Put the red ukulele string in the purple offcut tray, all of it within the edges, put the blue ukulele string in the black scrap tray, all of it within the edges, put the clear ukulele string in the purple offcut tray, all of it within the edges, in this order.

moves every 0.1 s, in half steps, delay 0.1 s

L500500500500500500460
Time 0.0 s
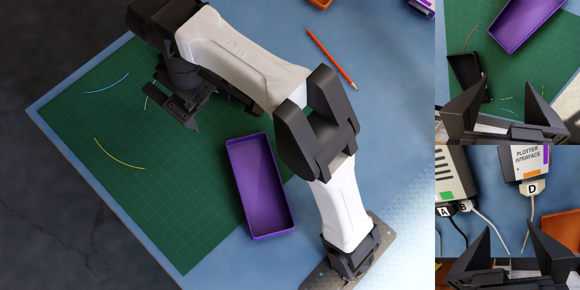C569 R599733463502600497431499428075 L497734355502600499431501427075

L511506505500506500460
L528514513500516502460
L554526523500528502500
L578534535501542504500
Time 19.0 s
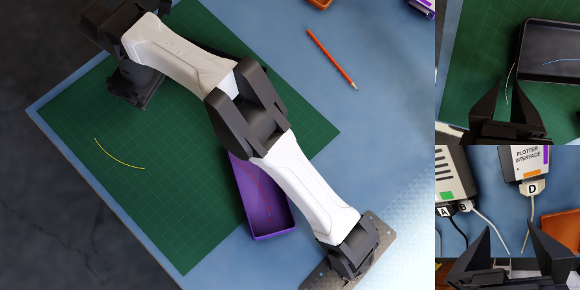C569 R599733463502600497431499428075 L470758386497600502586504449025

L502518499
L500504500
L497488503
L499476506
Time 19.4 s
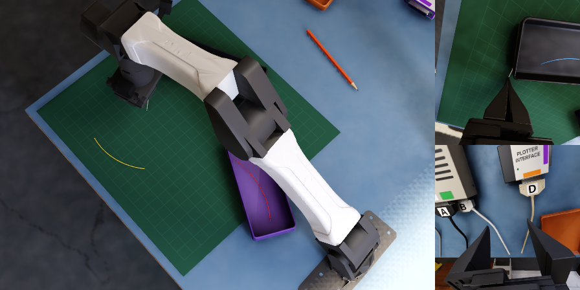C569 R599733463502600497431499428075 L471757387498600501586502449000

L500464508
L499456504501500502500
L497450495503500505500
L493452484503500505500
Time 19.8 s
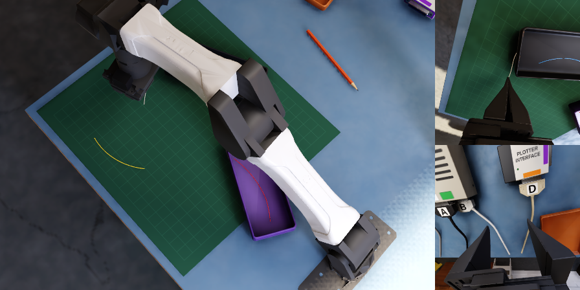C569 R599733463502600497431499428075 L470750387496600502586504449000

L487448478503500505500
L482448473504498507500
L481452475508498508500
L490464483
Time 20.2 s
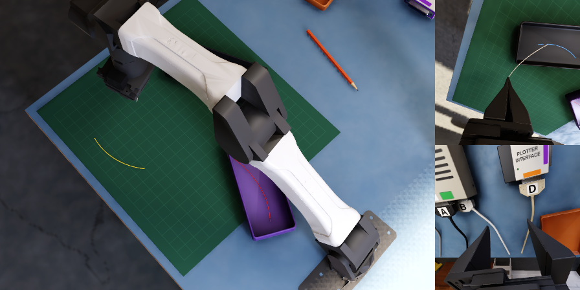C569 R599733463502600497431499428075 L467742382493600505586508450000

L496482493503500505500
hold
hold
hold
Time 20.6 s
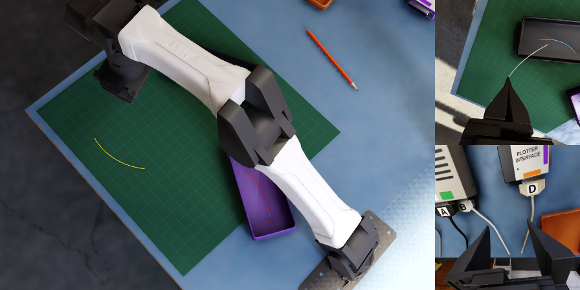C569 R599733463502600497431499428075 L467740382492600506586510450000

L513494487498518501500
L531492472497538503500
L558492454493564503500
L574492437493584504500
L582496423491598504500
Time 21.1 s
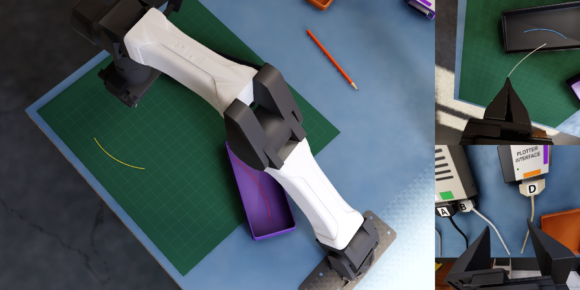C569 R599733463502600497431499428075 L475740375493600505566508425000

L585498417491604504500
L588502416491608504500
L592504415491610502500
L591504421491608502500
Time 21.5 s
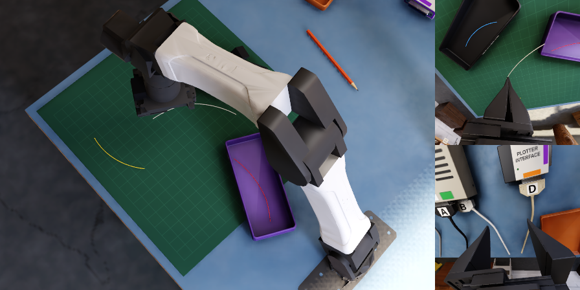C569 R599733463502600497431499428075 L493740359494600503499503400000

L591506421491608502500
L592504421492606500500
L591508421492606500500
L579522428494594501500
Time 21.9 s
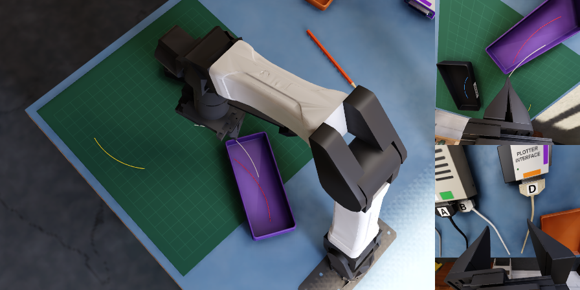C569 R599733463502600497431499428075 L512741343496600501431498427000

L561542442496576501500
L533562465496544501500
L510574484498518501500
L499564496
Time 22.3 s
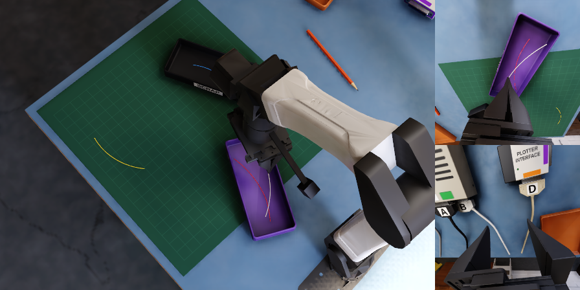C569 R599733463502600497431499428075 L522750334497600500407497464000

L498544500
L498522500
L500510498
hold
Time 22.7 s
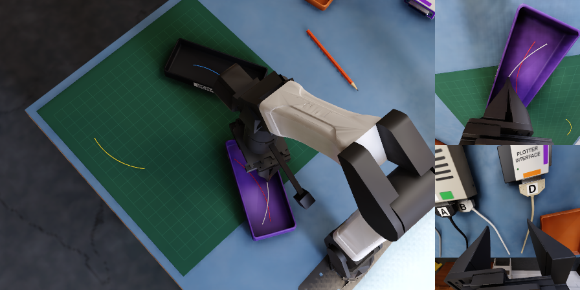C569 R599733463502600497431499428075 L522757334497600501407497464000

hold
L501504496498500500510
L501504496498502500507
hold
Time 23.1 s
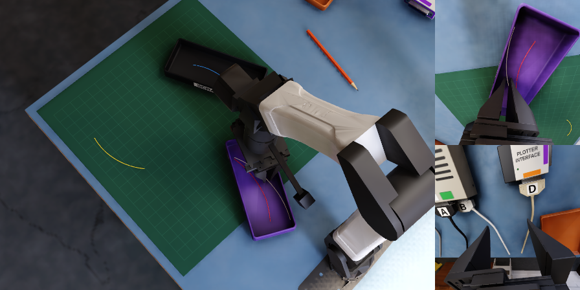C569 R599733463502600497431499428075 L522757334497600501407497465004

hold
L499492496
L501470496
L498448500500500502500
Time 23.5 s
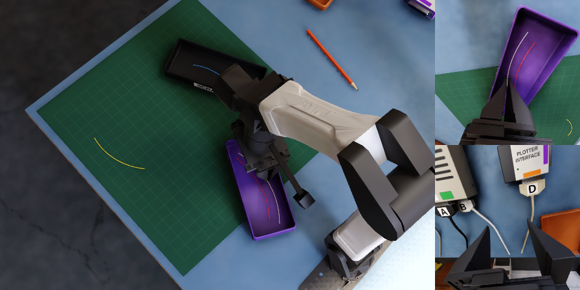C569 R599733463502600497431499428075 L523755333498600499406498465004

L494438501
L498448501
L500472500
hold
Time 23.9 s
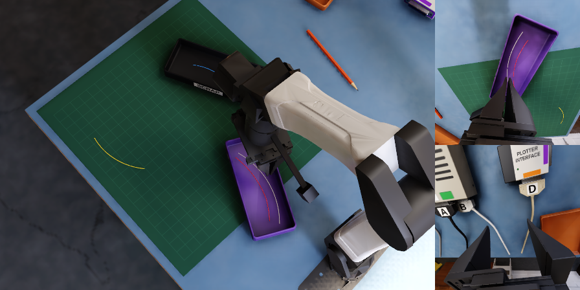C569 R599733463502600497431499428075 L522746333497600500406497465004

hold
hold
L488480509500488500540
L475458519500476500540
L460436532501460502540
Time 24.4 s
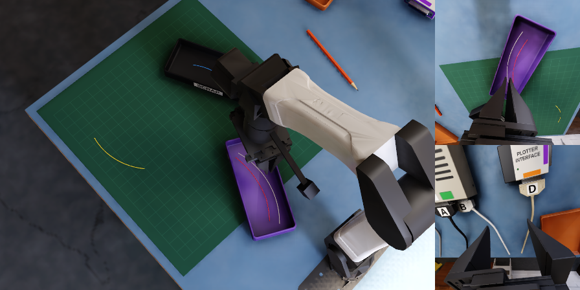C569 R599733463502600497431499428075 L520742335497600500409497458028

L454424537500450500540
L459432536500454500529
L467450525500464500500
L483474512498478500500
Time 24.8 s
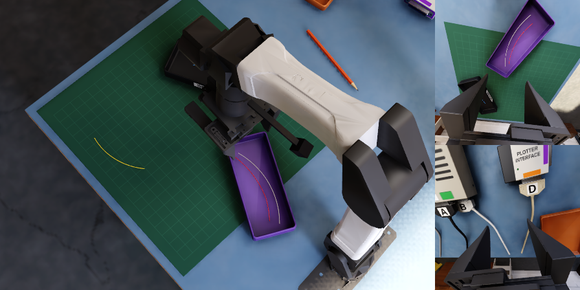C569 R599733463502600497431499428075 L512730342496600500426497433075

L491488504498490500500
hold
hold
hold
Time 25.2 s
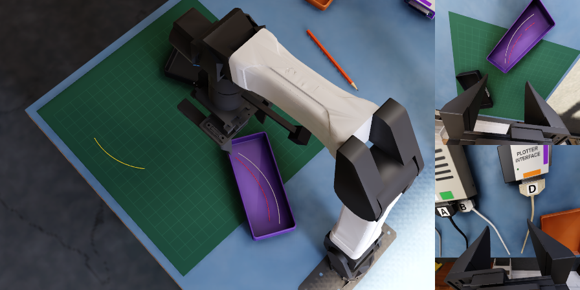C569 R599733463502600497431499428075 L511728343496600500428497430075

hold
L499500498
hold
hold
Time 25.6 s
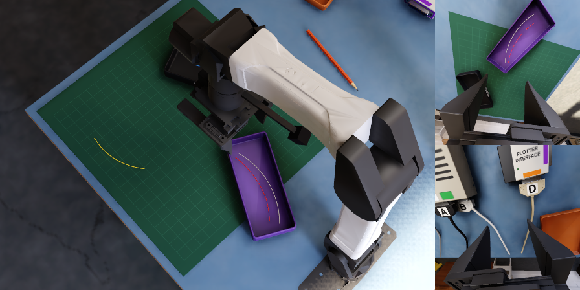C569 R599733463502600497431499428075 L511728343496600500428497430075

hold
hold
hold
hold
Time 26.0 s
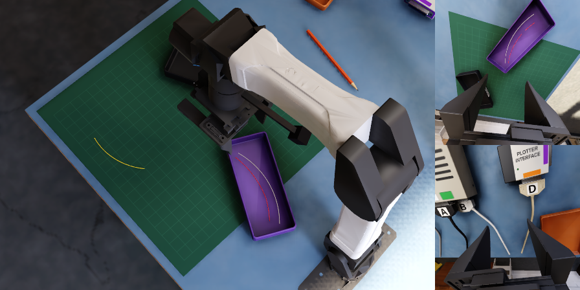C569 R599733463502600497431499428075 L511728343496600500428497430075

done
